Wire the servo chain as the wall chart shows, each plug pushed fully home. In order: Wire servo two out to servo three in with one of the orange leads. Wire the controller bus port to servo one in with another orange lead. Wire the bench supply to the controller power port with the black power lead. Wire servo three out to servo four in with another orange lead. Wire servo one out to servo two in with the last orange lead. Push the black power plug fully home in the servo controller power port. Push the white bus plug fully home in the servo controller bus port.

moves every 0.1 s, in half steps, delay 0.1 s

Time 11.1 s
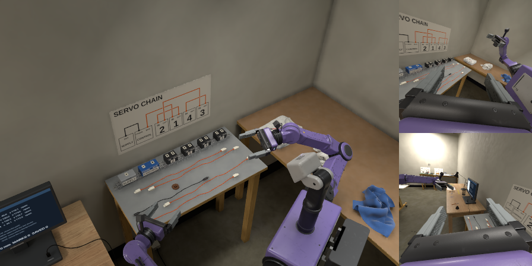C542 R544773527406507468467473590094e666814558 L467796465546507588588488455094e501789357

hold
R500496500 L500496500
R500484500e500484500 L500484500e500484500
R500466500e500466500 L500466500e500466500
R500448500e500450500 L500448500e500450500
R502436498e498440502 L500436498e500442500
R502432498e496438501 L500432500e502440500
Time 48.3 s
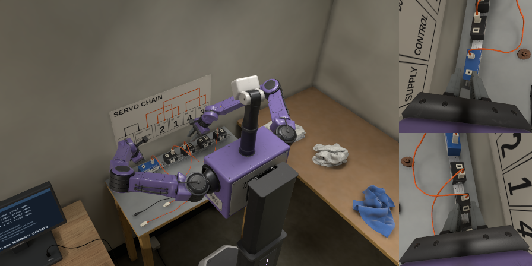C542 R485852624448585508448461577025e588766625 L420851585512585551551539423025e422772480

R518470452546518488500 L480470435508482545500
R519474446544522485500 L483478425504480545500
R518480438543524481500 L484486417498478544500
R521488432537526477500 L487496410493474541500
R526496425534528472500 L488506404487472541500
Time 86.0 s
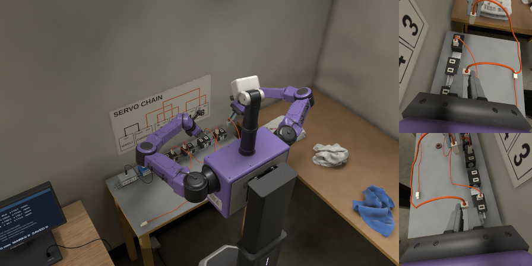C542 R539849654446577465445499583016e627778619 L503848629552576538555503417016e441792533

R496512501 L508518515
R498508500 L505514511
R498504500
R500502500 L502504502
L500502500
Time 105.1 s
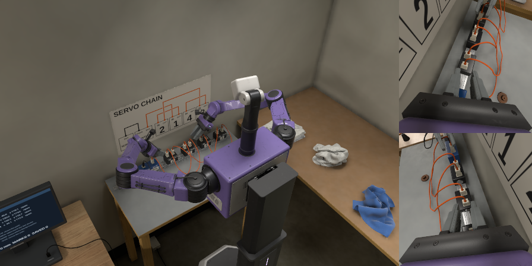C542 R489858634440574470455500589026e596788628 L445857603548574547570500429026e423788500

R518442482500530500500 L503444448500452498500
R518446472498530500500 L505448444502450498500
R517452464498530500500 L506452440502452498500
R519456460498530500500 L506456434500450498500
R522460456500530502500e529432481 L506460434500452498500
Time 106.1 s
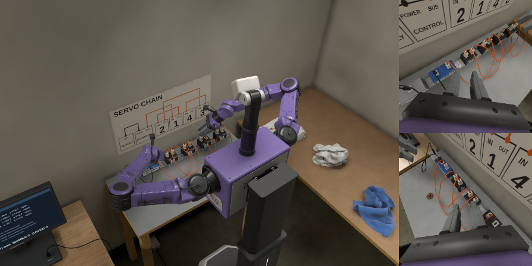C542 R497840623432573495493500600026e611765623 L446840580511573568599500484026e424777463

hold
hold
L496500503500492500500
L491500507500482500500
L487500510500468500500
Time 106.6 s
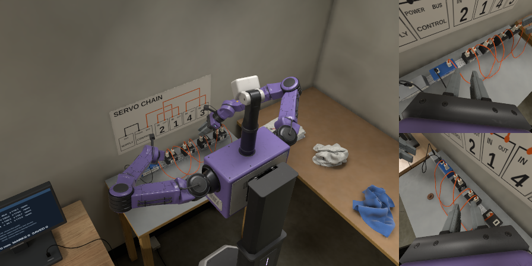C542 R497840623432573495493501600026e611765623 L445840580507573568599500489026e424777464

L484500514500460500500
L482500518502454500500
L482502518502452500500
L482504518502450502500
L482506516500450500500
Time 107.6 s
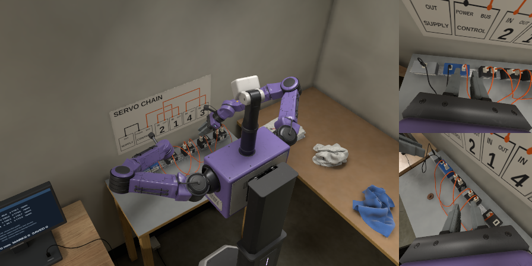C542 R497840623432573495493501600026e611765623 L437842586463573558585500553026e422772484

L485512510500452500500
L487512508500452502500
L485514508500452502500
L487516506500450502500
L487516506500450500500
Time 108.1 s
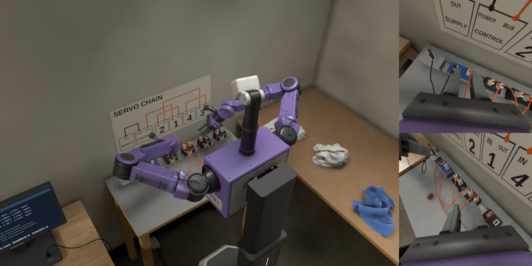C542 R497840623432573495493501600026e611765623 L435845588447572544564500577026e424770497

L489514505500452500500
L490516503500452500500
L490516503500452502500
L490518501500452502500
L492518501500452500500
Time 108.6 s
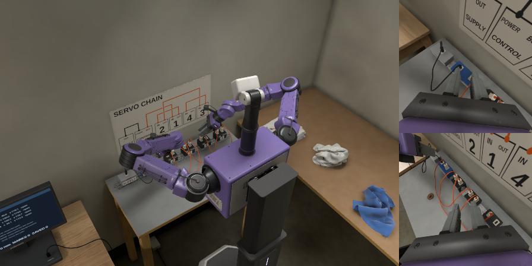C542 R497840623432573495493501600026e611765623 L432848589435572522533500594026e428770511

L492518499502454500500
L494518501502460500500
L494518501500470500500
L494520503500482500500
L492522503
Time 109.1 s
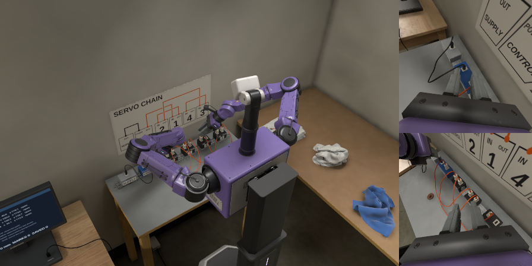C542 R497840623432573495493501600026e611765623 L430853589431572502503500600026e433774522

L492518501
L496514499
L498506500
hold
hold
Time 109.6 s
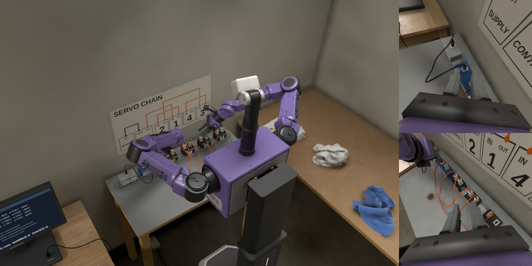C542 R497840623432573495493501600026e611765623 L429855589431572502502500600026e433776523

hold
L496508499502500502500
L492520499506502503500
L484534498509502505500
L478544497513502506500
L472550496513500506500
L470550498511500505500
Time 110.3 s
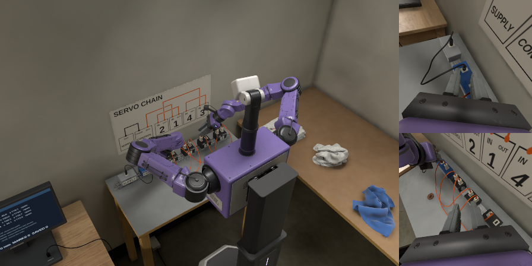C542 R497840623432573495493501600026e611765623 L427861589429570506503494600026e432780522

L474542501508500503500
L479532503
L483520504
L490514503
hold
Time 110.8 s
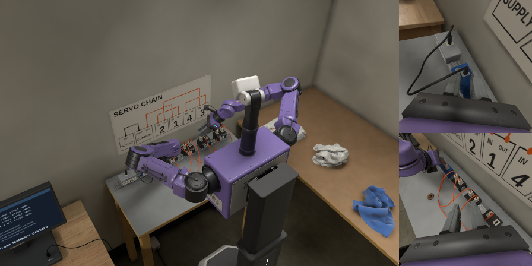C542 R497840622432573495493501600026e611765623 L422868589427568509503490599026e431784521

hold
hold
hold
L498502502500500502474
hold
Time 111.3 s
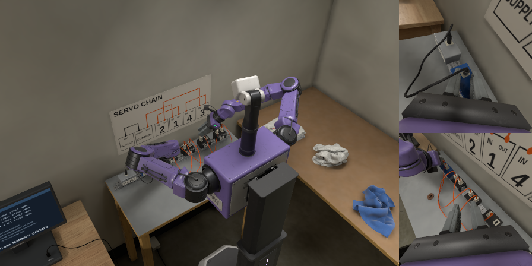C542 R497840623432573495493501600026e611765623 L422868589427568509503490599012e431785521

hold
hold
hold
hold
L498502502496500498500
L498502504485500492500
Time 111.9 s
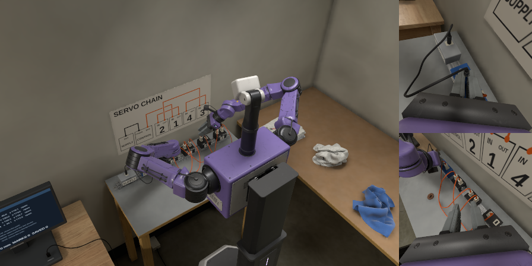C542 R497840623432573495493501600026e611765623 L422868589427568509503490599011e432785521

L498502504479500489500
L498506504483500492500
L498510502
L498514500
L498518500
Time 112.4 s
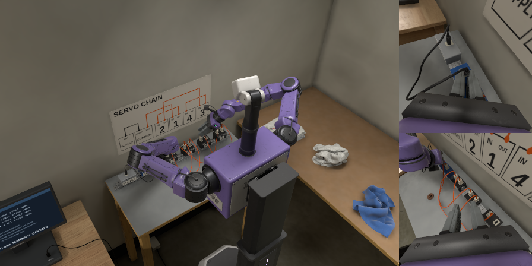C542 R497840622432573495493501600026e611765623 L422868589430571502503500600011e433784523

hold
hold
L498504500
L498500500
L498498500
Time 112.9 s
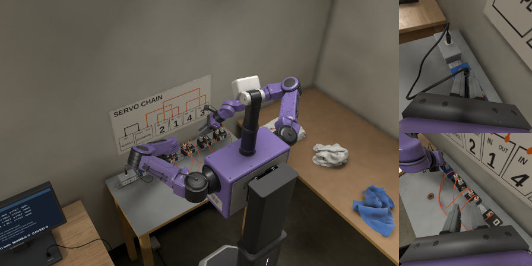C542 R497840622432573495493501600026e611765623 L422869589430571502503500600011e433785523

hold
hold
L500496500
L500494500
L500492500
hold
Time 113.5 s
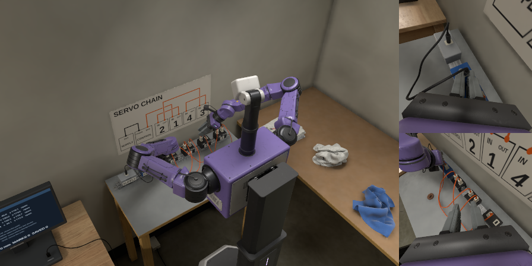C542 R497840623432573495493501600026e611765623 L422869589431572502503500600011e432785523

L500492500500500502500
hold
hold
hold
L500504500
L500510500
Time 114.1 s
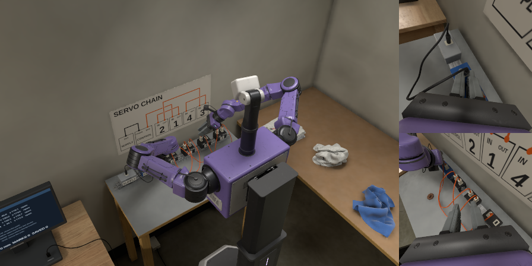C542 R497840623432573495493501600026e611765623 L422869589431573502503500600011e432785523

L500514500
hold
L498510500
L498506500
L498502500
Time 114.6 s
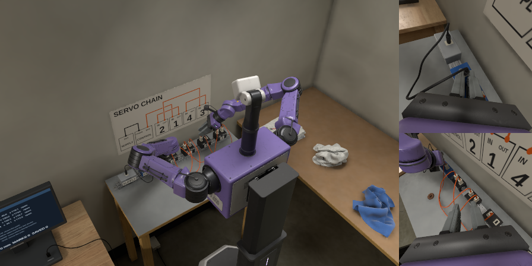C542 R498840622432573495493501600026e611765623 L422869589430571502503500600011e433785523

hold
hold
L500502500500500500514
L502500498500500500511
L508494499
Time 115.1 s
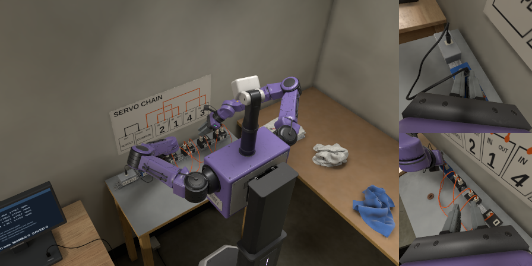C542 R497840623432573495493501600026e611765623 L421869589431572502503500600025e433785523

L514488498
L528472500
L541452497
L552426490500502500500
L555408483500506500500
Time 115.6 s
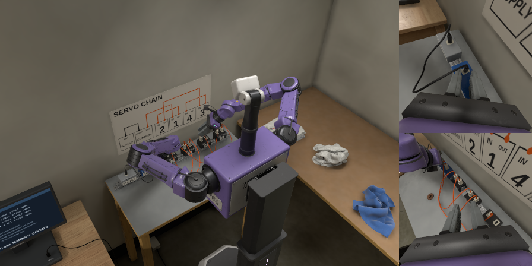C542 R497840623432573495493501600026e611765623 L426864589431572502503500600022e433780523

L543414479500518500500
L527432477498532500500
L513452477498544500500
L509460475498548500500
L511464473500550500500
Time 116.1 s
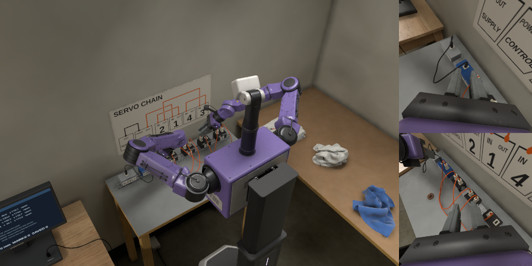C542 R497840623432573495493501600026e611765623 L433850586432572513518500598022e431771516

L516464472500550500500
L524468473500550500500
L528472473500548500500
L529478477500542500500
L524484483500532500500
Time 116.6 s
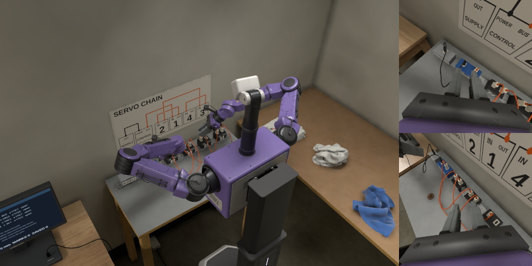C542 R497840623432573495493501600026e611765623 L438842580442572538555500583022e424767496

L518490488500522500500
L511494493500514500500
hold
L504498499500504500500
L502500500
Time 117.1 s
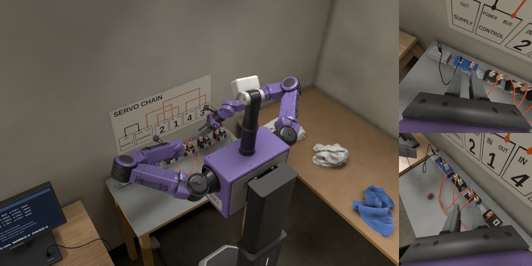C542 R497840623432573495493501600026e611765623 L441840578448572546566500575022e424767491

hold
hold
R475502491500494498504
R448504481502486498500
R410506466502476496497
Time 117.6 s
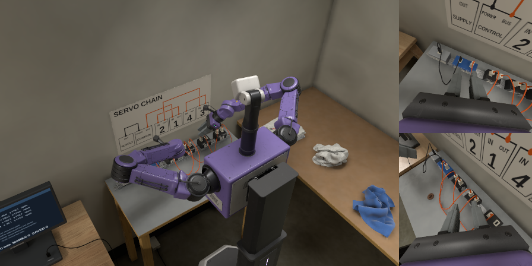C542 R494840621433574493490500600030e607765623 L441840578448572546566500575022e424767491

R384510459502468496500
R369512453501462494500
R363514450501460496500
R365516449501460496500
R365520449502460496500
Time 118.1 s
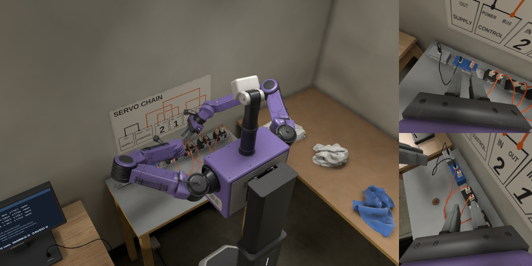C542 R471843613439576479468500595027e587770626 L441840578448572546566500575022e424767491

R367526449502460496500
R371532451502464498500
R390536458500474500500
R415536469
R446532481
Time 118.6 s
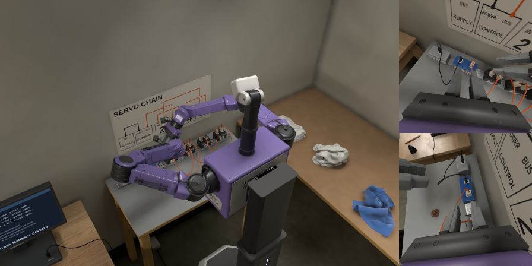C542 R445849603448578465445501583027e557784619 L441840578448572546566500575022e424767491

R469526490
R486518496
R494512499
hold
hold
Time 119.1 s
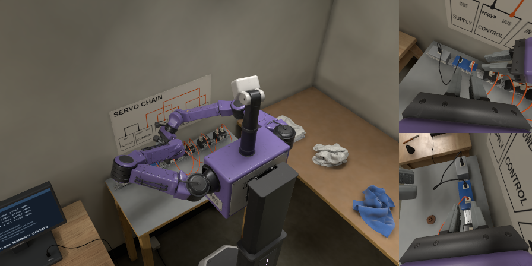C542 R440853601448578465444501583027e549789613 L441840578448572546566500575022e424767491

R500500500
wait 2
R519478508
R540456517 L500502502
R571440529500506500500e575438546 L497508510498504498500
R593440532500512500500e594434550 L495518520495510495500
